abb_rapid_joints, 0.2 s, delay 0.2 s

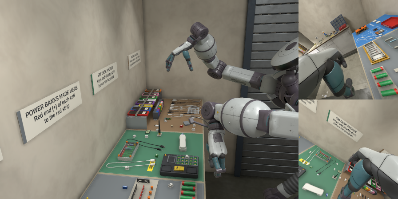R joints 125 37 -51 101 68 -112 51, 720 -149 486, 0 0 -100, 100 0 0, 119, tips 21 -14 152, 30 130 154, 6 130 155. L joints 162 69 -134 127 82 -115 151, 528 460 176, -1 5 -100, 21 -98 -5, 27, tips 24 -25 134, 25 -91 135, 9 -55 93. Torso joints 413. Base. Camera 600 1330 773, 20 -93 -31, -98 -20 -4
T_ROB_R: MoveAbsJ [124.7,36.8,-50.7,101.4,67.9,-112.2,51.4], vmax, fine, tool0;
T_ROB_R: g_MoveTo 119.0;
T_ROB_R: Set_thumb [21.4,-13.6,151.9];
T_ROB_R: Set_index [29.9,129.6,153.6];
T_ROB_R: Set_middle [5.8,130.3,154.5];
T_ROB_L: MoveAbsJ [162.0,68.9,-133.9,127.0,81.5,-115.0,151.2], vmax, fine, tool0;
T_ROB_L: g_MoveTo 27.4;
T_ROB_L: Set_thumb [23.8,-25.0,133.7];
T_ROB_L: Set_index [24.8,-91.2,134.7];
T_ROB_L: Set_middle [8.7,-54.5,92.9];
Set_torso [412.6];
Set_base [0.0,0.0,0.0];

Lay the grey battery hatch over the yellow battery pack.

T_ROB_R: Set_thumb [21.2,-13.5,151.9];
T_ROB_R: Set_index [30.0,129.5,153.6];
T_ROB_R: Set_middle [5.7,130.2,154.5];
T_ROB_L: MoveAbsJ [160.9,68.3,-132.7,127.7,81.4,-114.8,151.2], vmax, fine, tool0;
T_ROB_L: g_MoveTo 27.6;
T_ROB_L: Set_thumb [23.8,-25.1,133.7];
T_ROB_L: Set_middle [8.7,-54.5,93.0];
